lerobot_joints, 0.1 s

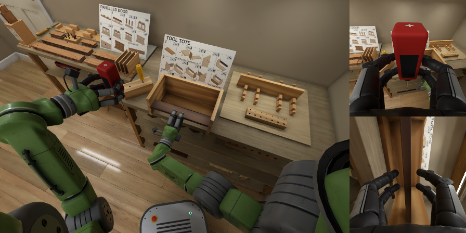R joints -42 -15 59 17 -74 -88 147, 560 -92 866, 87 -50 0, 0 0 100, 37, tips 18 -26 147, 18 27 147, -18 26 147, -18 -27 146. L joints 21 -21 54 114 92 -112 98, 503 138 1179, 72 -61 -33, -64 -76 1, 35, tips 19 25 146, 18 -25 145, -18 -25 144, -18 26 146. Torso joints 721. Base. Camera 104 -8 1556, 55 -7 -83, -13 -99 0
{"right_j1.pos": -41.5, "right_j2.pos": -15.1, "right_j3.pos": 59.2, "right_j4.pos": 16.6, "right_j5.pos": -73.6, "right_j6.pos": -87.7, "right_j7.pos": 146.5, "right_grip.pos": 29, "right_thumb_x.pos": 18.1, "right_thumb_y.pos": -26.4, "right_thumb_z.pos": 146.6, "right_index_x.pos": 18.4, "right_index_y.pos": 26.7, "right_index_z.pos": 146.9, "right_middle_x.pos": -18.4, "right_middle_y.pos": 26.4, "right_middle_z.pos": 146.8, "right_ring_x.pos": -18.4, "right_ring_y.pos": -26.9, "right_ring_z.pos": 146.5, "left_j1.pos": 21.1, "left_j2.pos": -21.3, "left_j3.pos": 53.8, "left_j4.pos": 114.4, "left_j5.pos": 92.4, "left_j6.pos": -111.9, "left_j7.pos": 98.1, "left_grip.pos": 27, "left_thumb_x.pos": 19.1, "left_thumb_y.pos": 25.3, "left_thumb_z.pos": 146.3, "left_index_x.pos": 18.4, "left_index_y.pos": -25.2, "left_index_z.pos": 145.3, "left_middle_x.pos": -18.4, "left_middle_y.pos": -24.7, "left_middle_z.pos": 144.4, "left_ring_x.pos": -18.4, "left_ring_y.pos": 25.9, "left_ring_z.pos": 146.2, "t1.pos": 721.3, "forward.pos": 0.0, "left.pos": 0.0, "turn_left.pos": 0.0}

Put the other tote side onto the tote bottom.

{"right_j1.pos": -48.1, "right_j2.pos": -18.7, "right_j3.pos": 61.0, "right_j4.pos": 19.6, "right_j5.pos": -66.3, "right_j6.pos": -95.4, "right_j7.pos": 147.2, "right_grip.pos": 22, "right_thumb_x.pos": 18.1, "right_thumb_y.pos": -21.5, "right_thumb_z.pos": 146.6, "right_index_x.pos": 18.4, "right_index_y.pos": 21.3, "right_index_z.pos": 146.9, "right_middle_x.pos": -18.4, "right_middle_y.pos": 21.5, "right_middle_z.pos": 146.8, "right_ring_x.pos": -18.4, "right_ring_y.pos": -22.0, "right_ring_z.pos": 146.5, "left_j1.pos": 21.1, "left_j2.pos": -21.3, "left_j3.pos": 53.9, "left_j4.pos": 114.3, "left_j5.pos": 92.5, "left_j6.pos": -112.0, "left_j7.pos": 98.3, "left_grip.pos": 16, "left_thumb_x.pos": 18.8, "left_thumb_y.pos": -11.8, "left_thumb_z.pos": 128.2, "left_index_x.pos": 16.4, "left_index_y.pos": 24.7, "left_index_z.pos": 114.3, "left_middle_x.pos": -19.4, "left_middle_y.pos": 25.1, "left_middle_z.pos": 109.6, "left_ring_x.pos": -20.4, "left_ring_y.pos": -24.1, "left_ring_z.pos": 117.2, "t1.pos": 721.3, "forward.pos": 0.0, "left.pos": 0.0, "turn_left.pos": 0.0}
